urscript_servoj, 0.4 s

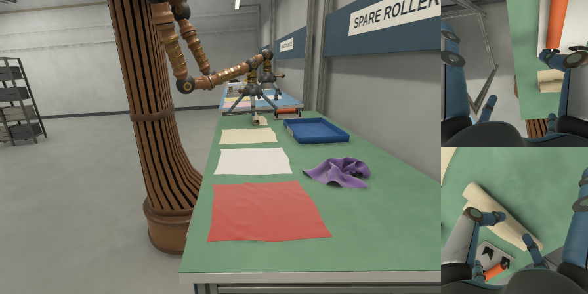R joints -78 13 56 99 -11 -105 -69, 525 22 881, 1 0 -100, 1 100 0, 60, tips 0 -40 179, 146 0 157, 0 40 179, -146 0 158. L joints 2 15 -4 96 1 -112 131, 641 235 932, 0 -1 -100, 64 -77 0, 140, tips 0 80 178, 140 0 163, 0 -79 179, -146 0 157. Torso joints 544. Base. Camera 436 -1435 1186, -9 93 -34, 100 7 -7
servoj([-1.3680, 0.2287, 0.9762, 1.7240, -0.1982, -1.8388, -1.2074]) # right
rq_move(177) # right
set_thumb([0.000, -0.040, 0.179]) # right
set_index([0.146, 0.000, 0.157]) # right
set_middle([0.000, 0.040, 0.179]) # right
set_ring([-0.146, 0.000, 0.158]) # right
servoj([0.0413, 0.2703, -0.0622, 1.6839, 0.0229, -1.9510, 2.2864]) # left
rq_move(73) # left
set_thumb([0.000, 0.080, 0.178]) # left
set_index([0.140, 0.000, 0.163]) # left
set_middle([0.000, -0.079, 0.179]) # left
set_ring([-0.146, 0.000, 0.157]) # left
set_torso([0.544])
set_base([0.000, 0.000, 0.0000])

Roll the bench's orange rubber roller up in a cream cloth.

servoj([-1.3751, 0.2151, 0.9746, 1.7113, -0.1828, -1.8231, -1.1919]) # right
rq_move(178) # right
set_middle([0.000, 0.039, 0.179]) # right
servoj([0.0412, 0.2706, -0.0623, 1.6828, 0.0225, -1.9500, 2.2864]) # left
rq_move(72) # left
set_index([0.146, 0.000, 0.157]) # left
set_base([0.000, 0.000, 0.0001])
